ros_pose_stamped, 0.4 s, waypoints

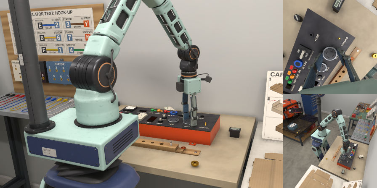R 455 -162 86, 0 0 -100, -71 -70 0, 56. Base. Camera -700 -516 560, 86 43 -28, 43 -90 -6
pose: {position: {x: 0.4550, y: -0.1620, z: 0.0863}, orientation: {x: -0.923, y: 0.386, z: -0.001, w: 0.002}}
gripper: {position: 0.0564}
base: {forward: 0.0000, left: 0.0000, turn_left: 0.000}

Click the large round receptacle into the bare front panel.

pose: {position: {x: 0.4548, y: -0.1621, z: 0.0717}, orientation: {x: -0.922, y: 0.387, z: -0.002, w: -0.001}}
gripper: {position: 0.0449}
base: {forward: -0.0004, left: -0.0001, turn_left: 0.000}
